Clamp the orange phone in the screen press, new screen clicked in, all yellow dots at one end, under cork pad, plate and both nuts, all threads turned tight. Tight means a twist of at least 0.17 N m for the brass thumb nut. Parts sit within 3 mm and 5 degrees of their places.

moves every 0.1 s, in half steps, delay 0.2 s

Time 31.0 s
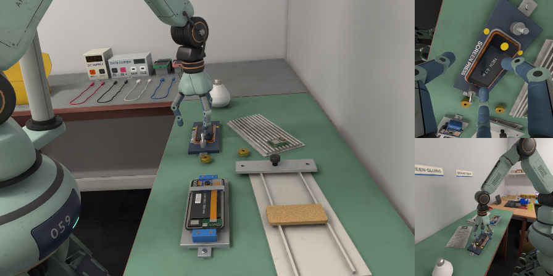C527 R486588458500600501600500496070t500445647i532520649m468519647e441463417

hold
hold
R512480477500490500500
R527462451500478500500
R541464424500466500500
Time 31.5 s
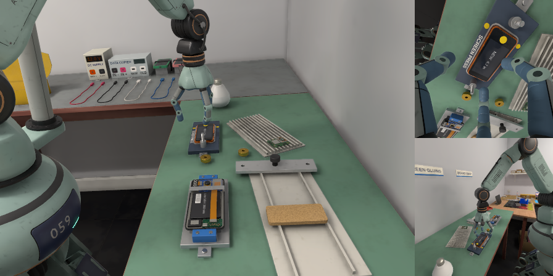C527 R488585456500600500600500499070t500445647i532520649m468519647e441462414

R551474405500456500500
R557482394498450501500
R557488394497448500500
R557492394499446498500
R559496396499444498500
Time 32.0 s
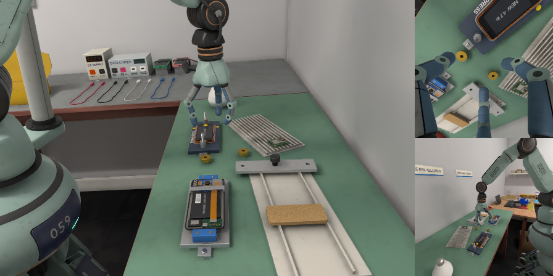C527 R501578430499600500592501539070t500445647i532520649m468519647e442459402

R557500394499442498500
R557502394499442498500
R557506394499442498500
R559512396499444498500
R559516393497444500500
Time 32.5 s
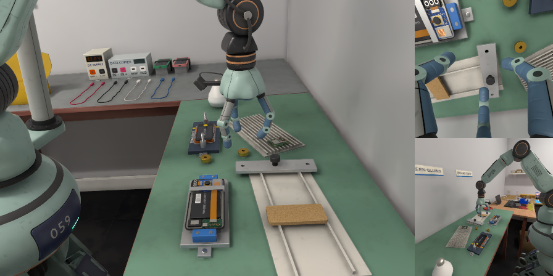C527 R516578402499600501560500580070t500445647i532520649m468519647e448462391

R557520397499448498500
R552526404499454498500
R547534413499460498500
R535542436499468498500
R522542461499476498500
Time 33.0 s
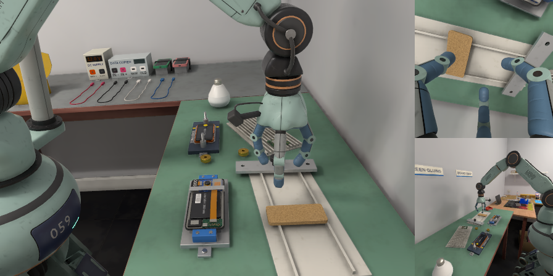C527 R530584374499600501518500598070t500445647i532520649m468519647e459473380

R511526483
hold
R500500500499500498500
R498500501
hold
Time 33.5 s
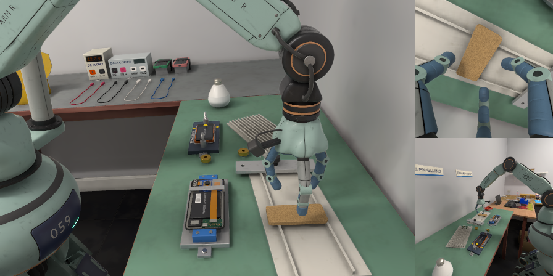C527 R533590369500600500507500600070t500445647i532520649m468519647e463477377

Ri493494498m508496500
hold
hold
hold
hold
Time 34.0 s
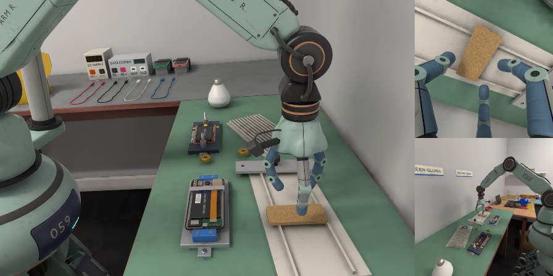C527 R533590369500600500507500600060t500445647i526515647m475515647e462477377

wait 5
R498516501500496500500
R497530505500494500500
R497538505500496500500
R500536503500496500500
R500530500
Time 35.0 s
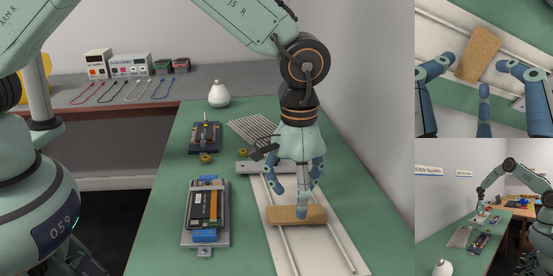C527 R533594369500600500504500600059t500445647i525514647m476515647e464479377

R500522500
R500510500
hold
hold
Rt500507500i498499501m501499501
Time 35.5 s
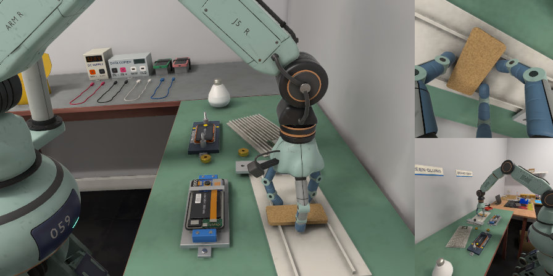C527 R533600370500600500503500600059t500445647i525514647m476515647e466482377

Rt500505500
Rt500505501
Rt500504501i498499500m502499500
Ri497498500m502498500
Rt500505500m502498500
Rt500506500m502498500
Ri497497499
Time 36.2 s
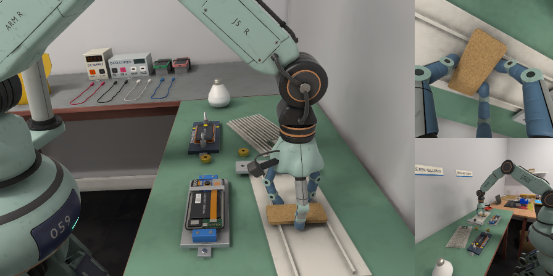C527 R533600370500600500503500600051t500452648i522514648m477514648e466482377

Rt500505500m503497499
Rt500504500
Rm502497499
hold
R500498500
R500486500
R500468500
R498450501
R497440505
R492448515
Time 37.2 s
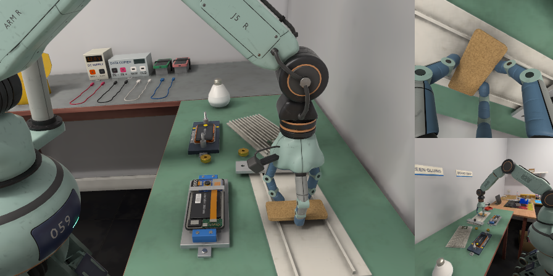C527 R533595370500600500503500600050t500453648i522514648m478513648e464478378

R488464523
R493482516500500500500
R500494506
R500500500
hold
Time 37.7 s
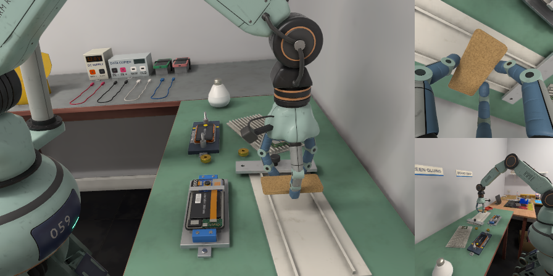C527 R531585373500600500503500600050t500453648i522514648m478513648e459473380

R498498501500502500500
R495484512500508500500
R488468529500516500500
R475462557500528500500
R463466581500538500500
R456474597501546502500
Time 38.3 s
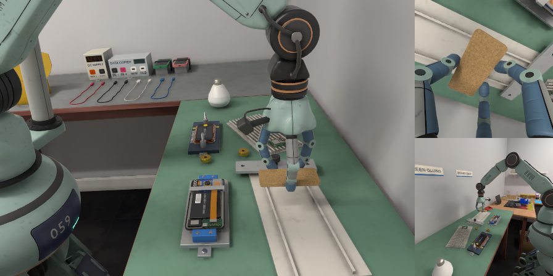C527 R529581378500600500512500599050t500453648i522514648m478513648e455469383

R453482605501552502500
R454488607501554502500
R454492607501556502500
R453498605501560502500
R453500605501560502500
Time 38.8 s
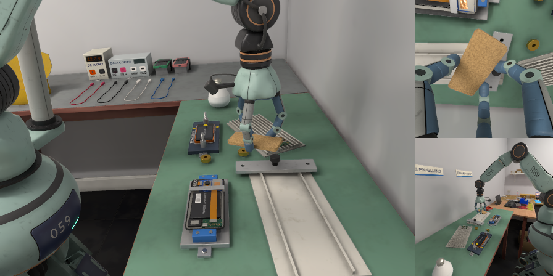C527 R517575405500600500555500583050t500453648i522514648m478513648e447461393

R454504607501560502500
R454508604501558502500
R454512604501558502500
R454516604501556502500
R454524604501552502500
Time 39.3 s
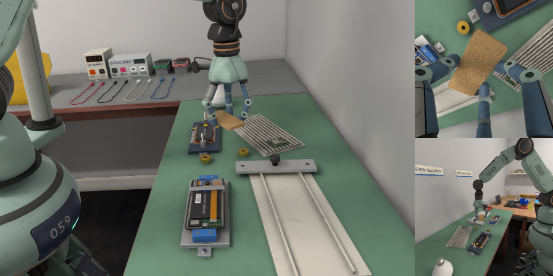C527 R505576434500600499591500541050t500453648i522514648m478513648e443460405

R456534600500548500500
R468550574500538500500
R479564546503528500500
R491560521503514500500
R497548505
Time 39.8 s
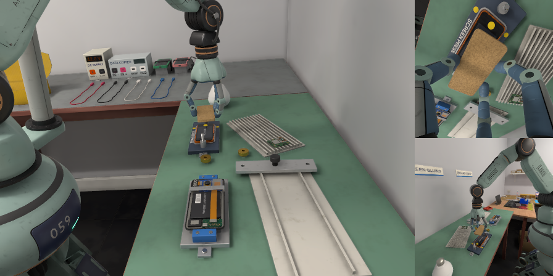C527 R494586459499600499600501500050t500453648i522514648m478513648e445467418

R500528500
hold
hold
hold
R500506497
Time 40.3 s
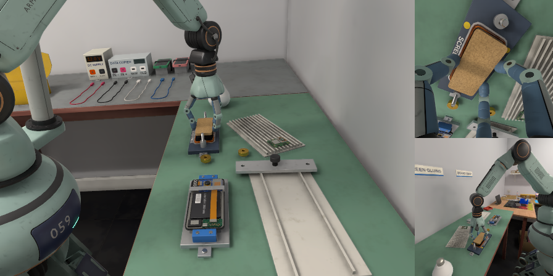C527 R494595460499600500600501496050t500453648i522514648m478513648e448470420

R500512494498502501500
R499512496
R500510500500500500500
R500506500
hold
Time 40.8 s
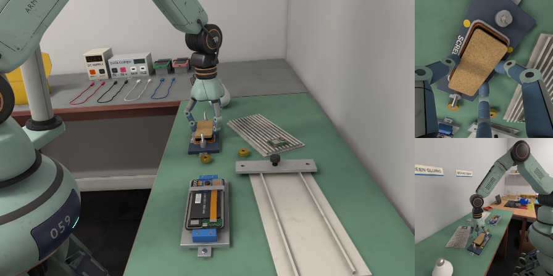C527 R494597460499600499600501496050t500453648i522514648m478513648e449471421

Ri498498499
hold
Rt500504500i499498500
Rt500501500i499499500m501499500
Rt500499500i501500500m499500500
Rt500497500i503502500m497502500
Rt500495500i505503500m495503500
Rt500485499i522512498m477513498
Rt500488498
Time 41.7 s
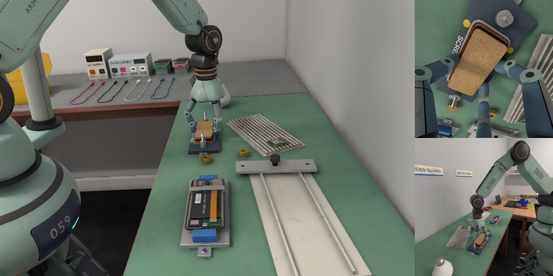C527 R494597459499600499600501496054t500450648i523514648m476514648e449471421

Rt500495498m484509498
Rt500505499m494503499
Rt500509500i502501500
Rt500509500
hold
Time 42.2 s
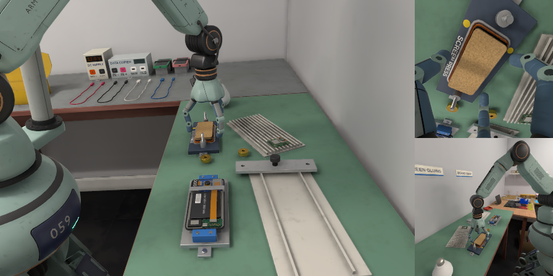C527 R494597459499600499600501496091t500442647i544526646m456526647e449471421

hold
hold
hold
R500496500
R500490500
R500482500
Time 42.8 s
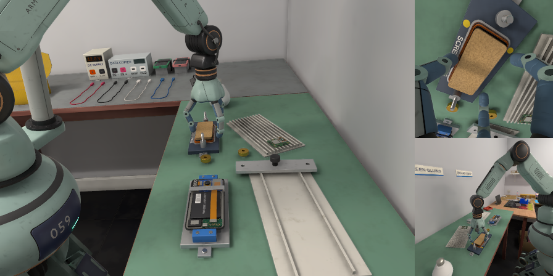C527 R494597459499600499600501496086t500449647i544526647m456526647e449471421

R500476500
R500482500
hold
hold
R500474500500498500500t500505500i496497500m504498500
